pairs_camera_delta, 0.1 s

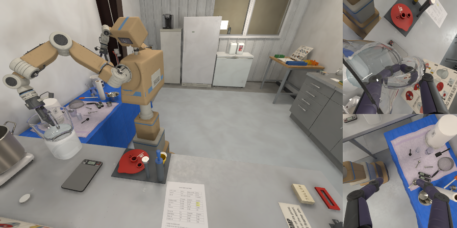R -657 -471 1362, -21 95 25, -83 -30 47, 75, tips 0 -46 146, 0 45 147. L -617 47 742, 39 84 37, 47 16 -87, 0, tips 0 7 146, 0 -8 146. Base. Camera 807, -1 -83 -56

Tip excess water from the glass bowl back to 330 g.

R: position x=+0 y=+0 z=+0 grip=-1 thumb thumb_x=+0 thumb_y=+0 thumb_z=+0 index index_x=+0 index_y=+0 index_z=+0 | L: position x=-1 y=-4 z=-1 rotation rx=+1.0 ry=-0.4 rz=+0.6 grip=+1 thumb thumb_x=+0 thumb_y=-24 thumb_z=-15 index index_x=+0 index_y=+29 index_z=-18
